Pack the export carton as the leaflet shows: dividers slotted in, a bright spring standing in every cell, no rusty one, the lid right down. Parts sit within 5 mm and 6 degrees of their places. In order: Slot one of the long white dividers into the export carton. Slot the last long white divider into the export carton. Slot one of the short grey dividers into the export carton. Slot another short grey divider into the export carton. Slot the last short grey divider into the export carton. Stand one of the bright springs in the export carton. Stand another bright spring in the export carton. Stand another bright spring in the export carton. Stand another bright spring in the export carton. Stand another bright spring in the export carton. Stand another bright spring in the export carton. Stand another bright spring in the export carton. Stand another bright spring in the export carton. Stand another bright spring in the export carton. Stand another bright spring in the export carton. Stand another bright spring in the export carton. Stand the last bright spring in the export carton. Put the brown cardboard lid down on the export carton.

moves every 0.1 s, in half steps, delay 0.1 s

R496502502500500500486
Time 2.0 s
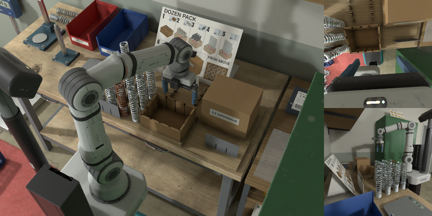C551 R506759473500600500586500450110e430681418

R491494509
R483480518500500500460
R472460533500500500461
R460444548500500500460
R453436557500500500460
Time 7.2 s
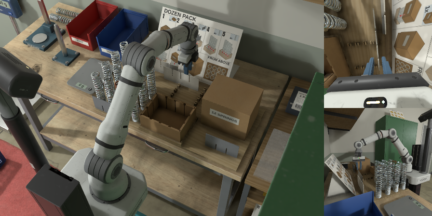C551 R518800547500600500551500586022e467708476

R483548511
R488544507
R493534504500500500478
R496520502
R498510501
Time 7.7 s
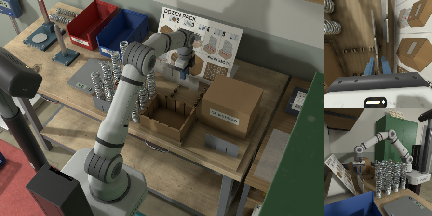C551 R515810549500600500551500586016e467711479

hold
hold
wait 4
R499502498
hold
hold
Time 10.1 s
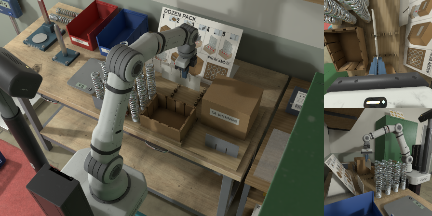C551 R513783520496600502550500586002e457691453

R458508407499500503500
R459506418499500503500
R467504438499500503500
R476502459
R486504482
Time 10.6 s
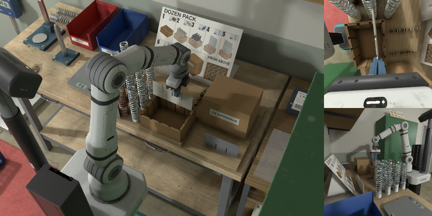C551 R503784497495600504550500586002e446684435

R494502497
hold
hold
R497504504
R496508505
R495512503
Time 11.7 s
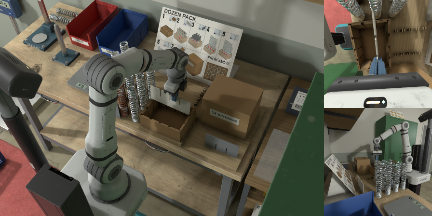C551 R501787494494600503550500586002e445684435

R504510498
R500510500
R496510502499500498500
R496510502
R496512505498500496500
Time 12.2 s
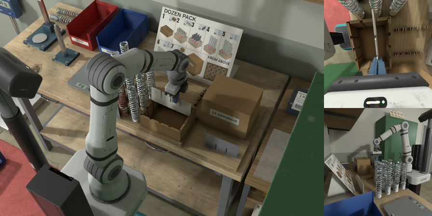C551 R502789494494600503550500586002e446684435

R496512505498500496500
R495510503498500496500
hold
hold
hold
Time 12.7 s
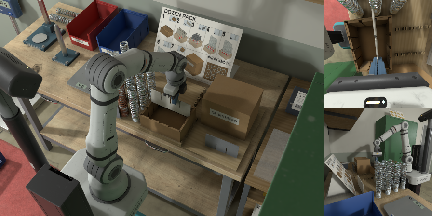C551 R501791494497600502550500586002e446684436

R497512504
R495526503499500498500
R495538503498500496500
R495544503497500495500
R497548504
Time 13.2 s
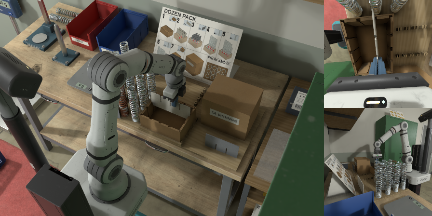C551 R501797494499600501550500586002e447685438

R497548504
R498544501
R498536501
R498526501
R496516502499500498512
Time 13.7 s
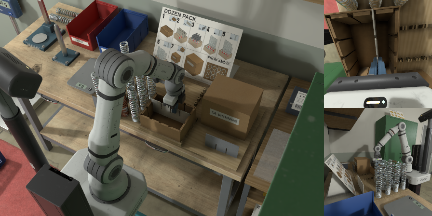C551 R501808494499600500550500586002e452687444

R496508502
R496506502500500500500
hold
hold
hold
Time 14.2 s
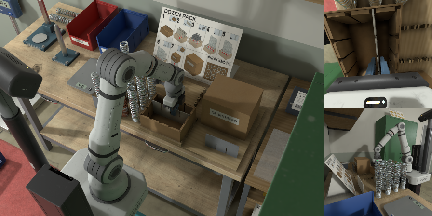C551 R501809494500600500550500586014e453687445

hold
hold
R498484501
R497462504
R498434508
R494422519
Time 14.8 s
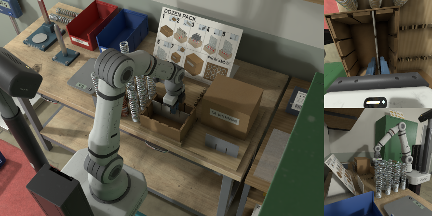C551 R501805495500600500550500586014e451687443

R492436554
R489464587
R489488608498502501500
R487502609
R486510607
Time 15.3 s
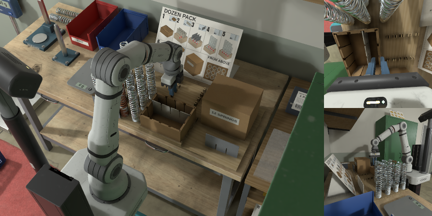C551 R500791511500600500551500586014e449687446

R487514609502502499500
R487516609
R487516609
R487516609
R489516608500502500500
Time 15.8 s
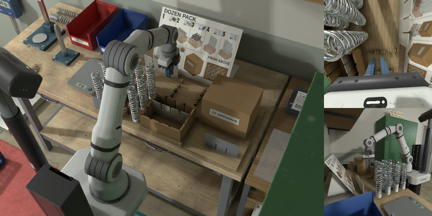C551 R497794540500600500552500586014e454697467

R488516601
R489514594
R491512573
R494508548
R496504522
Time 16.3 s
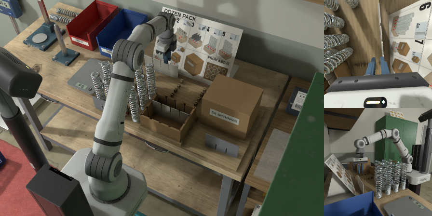C551 R495797565500600499552501585014e457712485

hold
hold
hold
R493508504505500497505
R487516505509498495514
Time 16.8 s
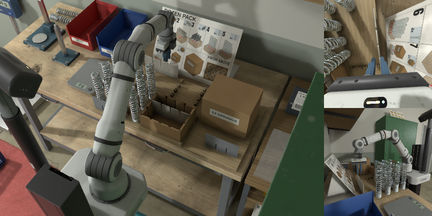C551 R495797568500600500553500585014e457714487

R485524506512496493500
R486530507516496492500
R488538507511498494500
R487540505505498497500
R490538503
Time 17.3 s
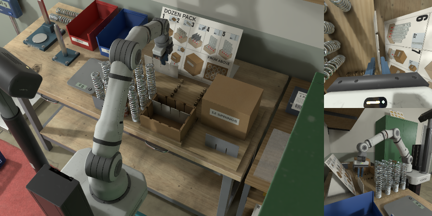C551 R492804569505599510550489586021e454711485

R496530500499500498472
R498518501
R497508504500500500500
R496504502
R497502499
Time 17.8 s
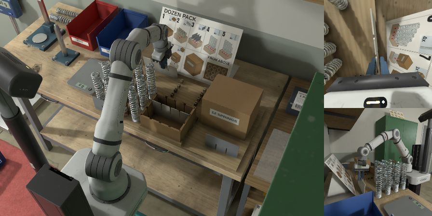C551 R491810570506599511550488586008e454712487

hold
hold
hold
hold
R498486501
R498464501
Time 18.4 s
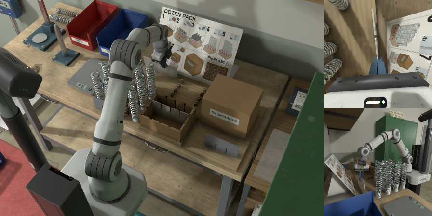C551 R491810569506599511550488586002e454712487

R498438501
R501422497
R512418480498500501500
R527428456497500504500
R543450436497500504500
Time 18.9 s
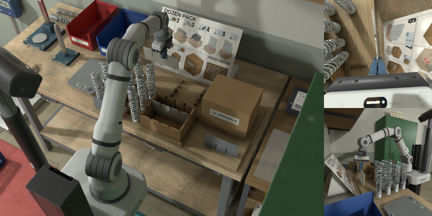C551 R493791566506599510550488586002e453707481

R550472424497500504500
R555488419497500504500
R554496415497500504500
R548498411496500502500
R540496409496500502500
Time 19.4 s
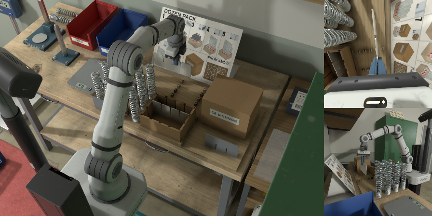C551 R507785545502600509550491586002e457698467

R526492405496500502500
R513490400497500504500
R497486400496500505500
R483484403
R470482405496500502500
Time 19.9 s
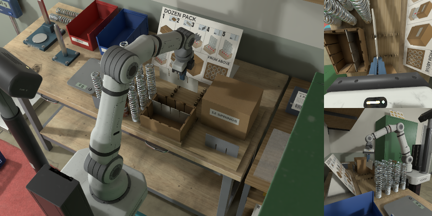C551 R511782518499600507550495586002e455690450

R459482406496500505500
R454484409
R453490412496500505500
R456506417
R460522428496500502500
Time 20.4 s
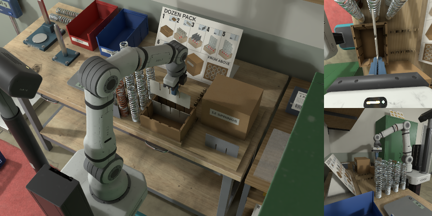C551 R500778493495600505550498586002e442683431

R474530455496500502500
R485532481
R496522497
hold
hold
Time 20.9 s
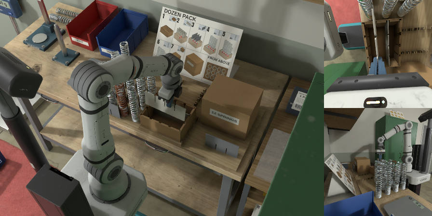C551 R496784484494600504550500586002e437682425

R496502502
hold
R496506505
R497510506
R497514504
R497514504
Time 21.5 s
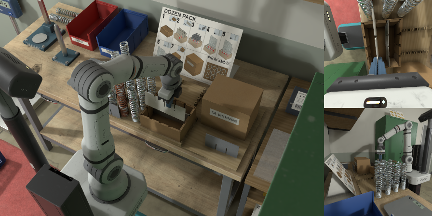C551 R496785484494600504550500586002e438682426

R496514502
R496514502
R500512500
R504508498
R502508499
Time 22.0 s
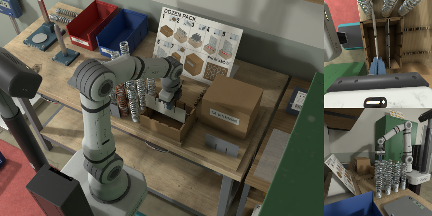C551 R496788484494600504550500586002e439682427

R498510501
R496510502499500498500
R496510505498500496500
R496510505498500496500
R496512505496500497500
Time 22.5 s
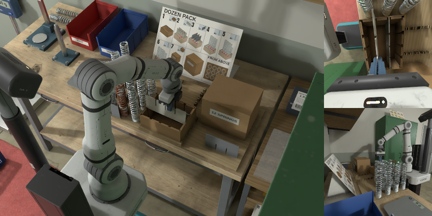C551 R496790484496600503550499586002e440682428

hold
hold
R496502502
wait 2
R496502502
hold
R495502503
hold
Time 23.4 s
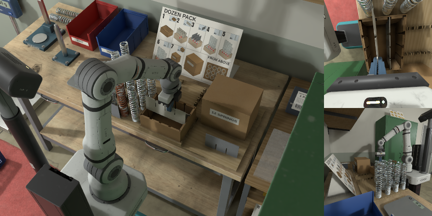C551 R496791484497600502550500586002e440682429

hold
hold
R496518502499500498500
R496534502498500496500
R497550504498500496500
R497556504498500496500
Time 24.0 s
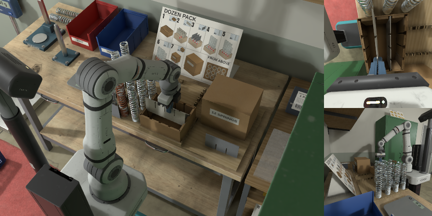C551 R495795484498600501550500586002e441683430

R496558502498500496500
R496552502
R496538502
R496524502500500500512
R499512503
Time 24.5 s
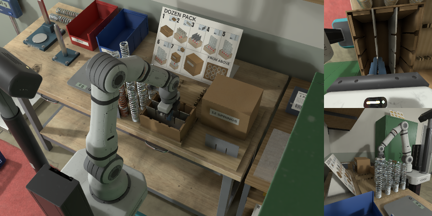C551 R495808484499600500550500586002e447684437

R498508501
hold
hold
hold
hold
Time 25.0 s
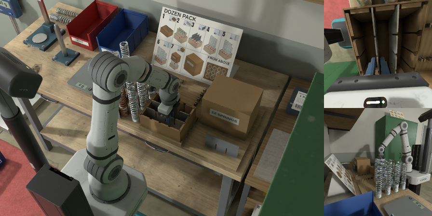C551 R495810484499600500550500586014e448685438

hold
hold
R497482504
R498460501
R501436497
R511424492500500500503
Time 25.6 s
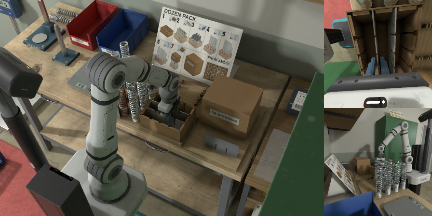C551 R495805485500600500550500586014e446684435

R541438476
R572464457
R589488451
R590502448499500498500
R589512446
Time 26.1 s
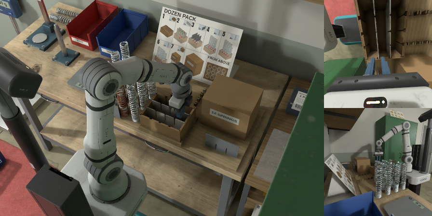C551 R509792476499600501550500586017e444683429

R591516445499500498503
R592520447
R590520448
R586518448
R579516452
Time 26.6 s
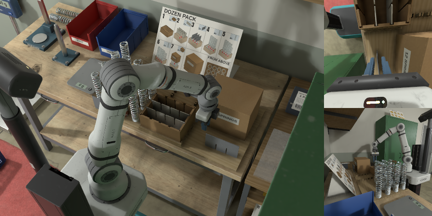C551 R534795461499600501550500587020e458686431

R560514464
R540512477499500498503
R519506490
hold
hold
